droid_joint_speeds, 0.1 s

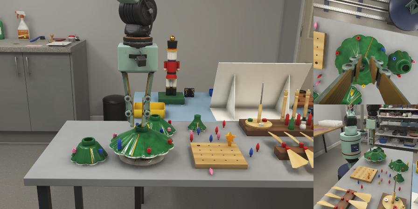R joints 6 25 123 0 33 135, 626 -59 154, -1 0 -100, -63 78 1, 25. Torso joints 16. Base. Camera -134 -677 513, 78 55 -30, 58 -81 1

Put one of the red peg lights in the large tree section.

[0.08, 0.27, -0.54, -0.02, 0.28, -0.35, 0.86, 0.000, 0.000, 0.000, 0.00]
